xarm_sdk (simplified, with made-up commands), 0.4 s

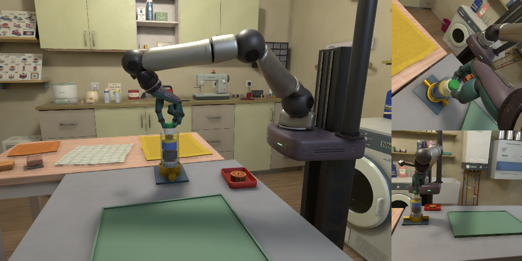R 558 69 1014, -1 -2 -100, -92 -39 1, 22, tips 12 27 124, 24 64 125, 6 64 125, -11 43 56, -22 42 51. Base. Camera 549 941 1187, -9 -97 -22, -100 10 0
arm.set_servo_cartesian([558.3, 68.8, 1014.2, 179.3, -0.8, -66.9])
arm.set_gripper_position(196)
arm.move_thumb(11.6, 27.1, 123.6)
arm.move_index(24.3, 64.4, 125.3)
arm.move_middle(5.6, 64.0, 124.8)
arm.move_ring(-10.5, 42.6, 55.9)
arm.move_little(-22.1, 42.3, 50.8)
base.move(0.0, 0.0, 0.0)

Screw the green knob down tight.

arm.set_servo_cartesian([558.2, 68.4, 1014.5, 179.4, -0.7, -67.4])
arm.set_gripper_position(234)
arm.move_thumb(11.5, 23.6, 123.8)
arm.move_index(24.4, 67.8, 125.4)
arm.move_middle(5.6, 67.2, 125.1)
arm.move_ring(-10.8, 42.8, 55.8)
arm.move_little(-21.7, 42.3, 50.7)
base.move(-0.1, -0.2, 0.0)
